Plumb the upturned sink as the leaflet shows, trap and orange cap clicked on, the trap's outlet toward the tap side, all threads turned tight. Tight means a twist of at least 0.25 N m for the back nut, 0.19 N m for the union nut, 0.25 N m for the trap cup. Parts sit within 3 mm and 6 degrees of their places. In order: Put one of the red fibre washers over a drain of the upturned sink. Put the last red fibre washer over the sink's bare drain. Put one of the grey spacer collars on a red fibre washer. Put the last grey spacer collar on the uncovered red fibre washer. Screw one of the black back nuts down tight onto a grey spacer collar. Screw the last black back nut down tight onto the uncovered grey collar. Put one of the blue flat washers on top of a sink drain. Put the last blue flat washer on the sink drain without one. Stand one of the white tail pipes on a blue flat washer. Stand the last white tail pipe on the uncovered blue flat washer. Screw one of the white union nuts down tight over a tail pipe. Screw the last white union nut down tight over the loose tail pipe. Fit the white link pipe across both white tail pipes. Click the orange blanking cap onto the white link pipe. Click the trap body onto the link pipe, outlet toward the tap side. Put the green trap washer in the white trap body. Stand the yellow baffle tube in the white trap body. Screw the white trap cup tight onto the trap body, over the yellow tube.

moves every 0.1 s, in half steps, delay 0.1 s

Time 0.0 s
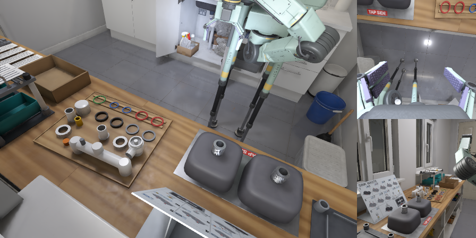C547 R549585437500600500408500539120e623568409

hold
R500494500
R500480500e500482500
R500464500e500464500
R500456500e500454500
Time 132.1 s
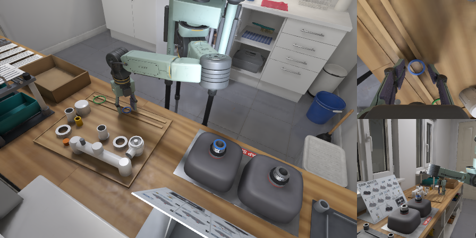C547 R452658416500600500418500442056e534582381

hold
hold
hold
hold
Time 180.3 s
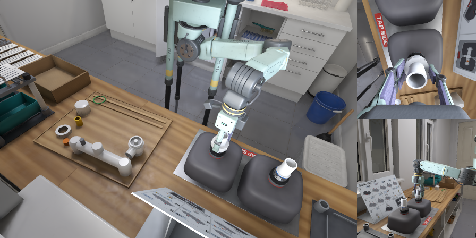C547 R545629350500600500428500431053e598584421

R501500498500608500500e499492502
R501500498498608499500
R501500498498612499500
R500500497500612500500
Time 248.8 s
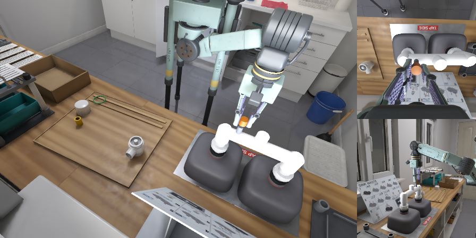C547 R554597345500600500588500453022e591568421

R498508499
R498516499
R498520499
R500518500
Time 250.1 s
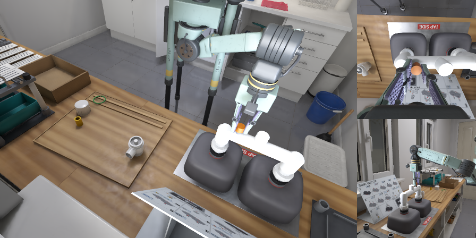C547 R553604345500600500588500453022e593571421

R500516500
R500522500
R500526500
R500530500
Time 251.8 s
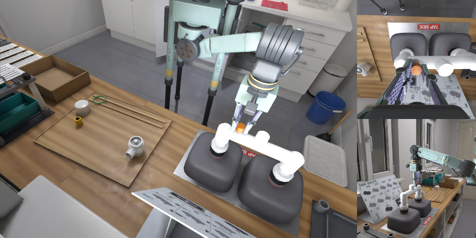C547 R553603345500600500588500453022e593571421

hold
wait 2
R500504500
R500506500
R500508500
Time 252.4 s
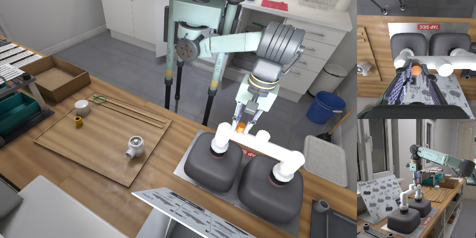C547 R553603345500600500588500453022e593571421

R500508500
R500506500
hold
hold
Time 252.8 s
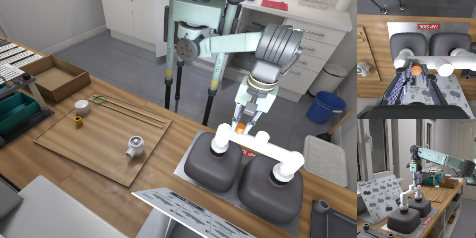C547 R553604345500600500588500453022e593571421

R500504500
R500502500500498500512
R500500500
hold
hold
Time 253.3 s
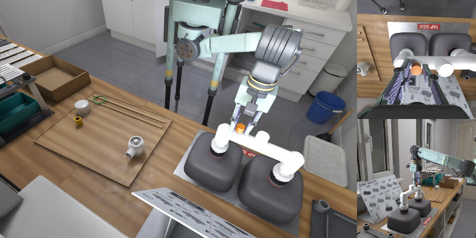C547 R553604345500600500589500454034e593571421

hold
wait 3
R500488500
R498474499500504500500
R492454501500520500500
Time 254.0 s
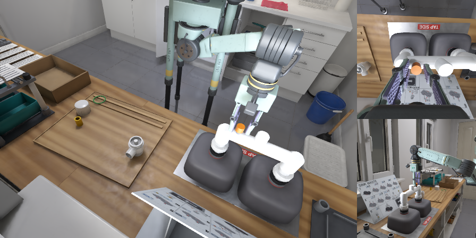C547 R553603345500600500589500454034e593571421

R480442504500540500500
R447444510500566500500
R415460517500586500536
R394488520500598500500
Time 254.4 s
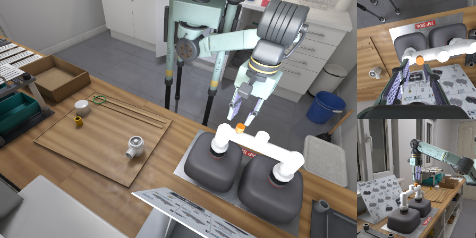C547 R548592346500600500572500431034e589567418

R393516522500600500500e473498470
R397540520500600500500e476506469
R402552519500596500500
R404564518502598501500e477530459
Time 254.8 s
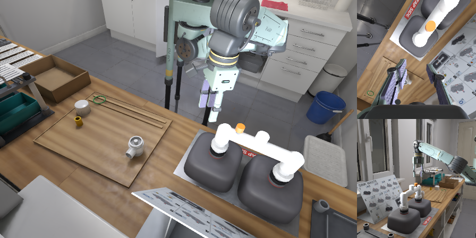C547 R523595351500600499498499400057e582569408

R410568516502596501500e474522465
R414570518500596500500e473532461
R415572517500596500500e470528461
R412574517502600501500e464524462
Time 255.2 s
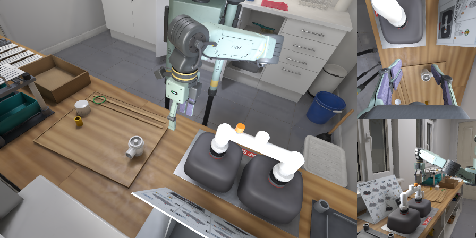C547 R506608354501600500440500420070e577573402

R414572518502600501500e458530459
R415570517499598502500
R413572516499596502500
R419566515502588501500
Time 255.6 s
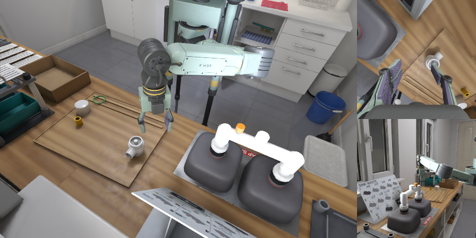C547 R487624358501600500402501481070e568580393

R430556514502578501500
R453536510499554502500
R471524507499536502500
R487510502499516502500
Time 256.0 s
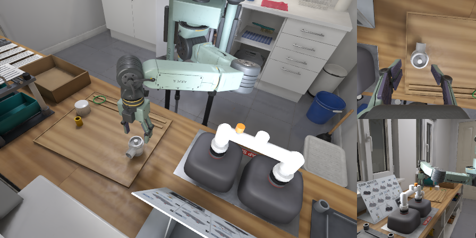C547 R473636361500600500407500536070e558589386

hold
R500500500500500500500
hold
hold
R501510498500502500500
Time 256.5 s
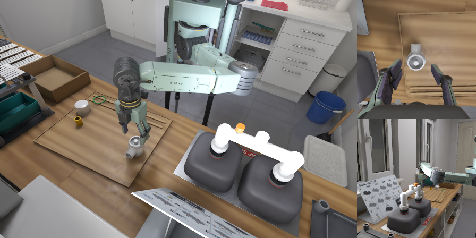C547 R471637361500600500410500543070e557590385

R500524497
R500544497500502500500
R501556498
R503554500
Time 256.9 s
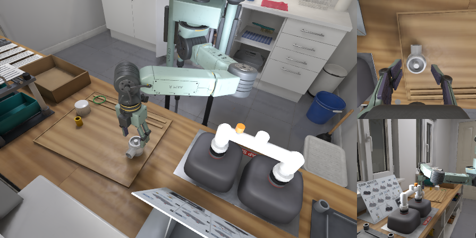C547 R471642360500600500410500545070e557592385

R500540500
R500528500
R499520502
R500512500
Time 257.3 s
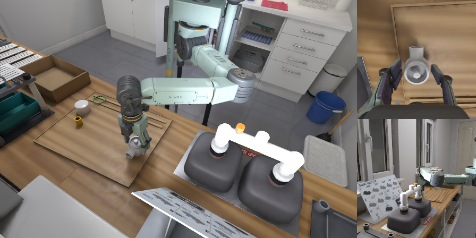C547 R471651360500600500411500545070e558597385

R500504500
hold
R500500500500500500476
R500500500
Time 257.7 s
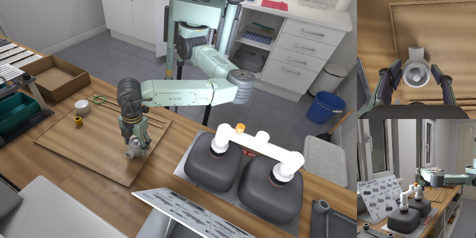C547 R471653360500600500411500545070e558598385

hold
hold
hold
hold
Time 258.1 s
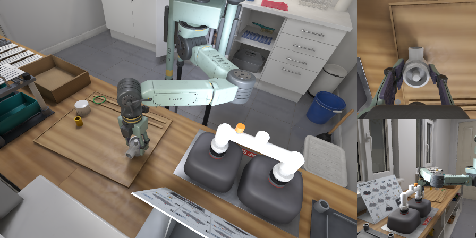C547 R471653360500600500411500545056e558598385

hold
hold
hold
hold
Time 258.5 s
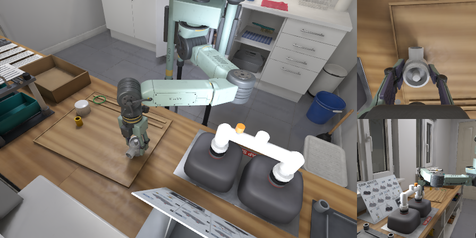C547 R471653360500600500411500545056e558597385

R500488500500496500500
R503472500500488500500
R513448498500468500500
R525430492500448500500
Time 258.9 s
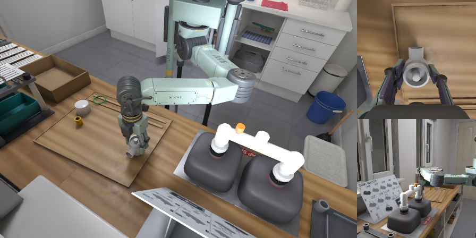C547 R472649360500600500408500538056e559594385

R544416485500432500500
R564404481500420500500
R575406480500416500500
R579412478500416500500
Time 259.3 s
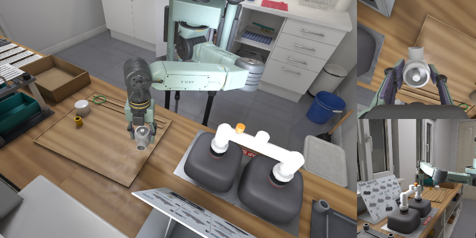C547 R480633358500600500400500494056e564586389

R583416476500414500500
R588420477500414500500
R592422475501414498500
R593426474501414498500
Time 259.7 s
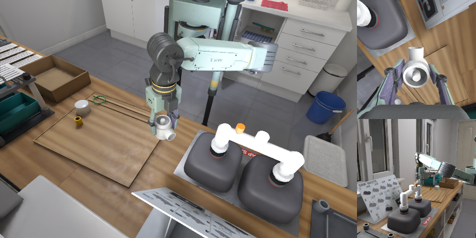C547 R501612352500600500429499430056e576572401

R594428475500416500500
R597430475500414500500
R602434476500414500500
R602440476501416498500
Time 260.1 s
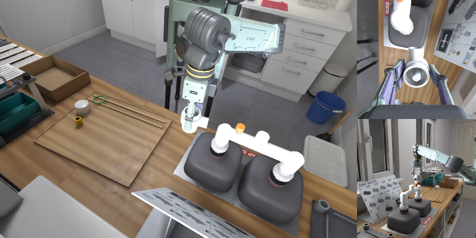C547 R519599348499600500478500403056e580565409

R609446474500414497500e510472532
R607456476498416499500e513492519
R613468475498414499500e515504513
R613484475501416498500e511504512
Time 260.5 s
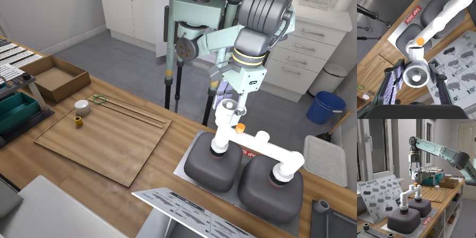C547 R545586342499600500547500412056e583560416

R602500479501426498500e511502512
R584512485500438497500e515512507
R559516490498456499500e515516504
R532514493498476499500
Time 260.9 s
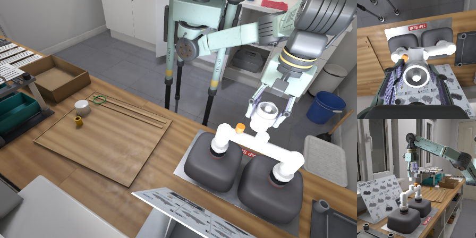C547 R564586338500600500583501444056e585561418

R514508496498488499500
R504502498
hold
hold
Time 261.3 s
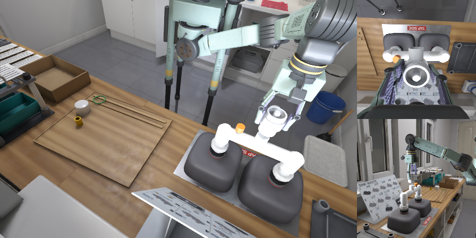C547 R568588337500600499589500454056e587563418

hold
R499512502
R500524500500502500500
R500526500
R500522500502502501500
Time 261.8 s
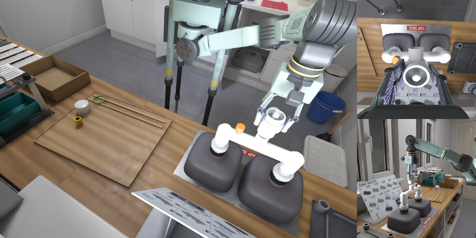C547 R568590337500600499588500453056e588564419

R500520500
R500518500
R500518500
R500520500
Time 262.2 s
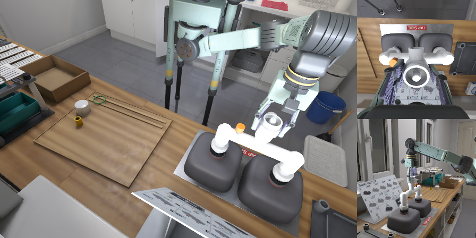C547 R568594337499600500588501452056e589566419

R500520500
R500516500
hold
hold
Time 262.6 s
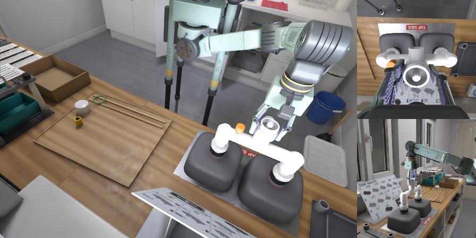C547 R568598337500600500588500452056e590568419

hold
R500508500
R500514500
R501518498
R501524498
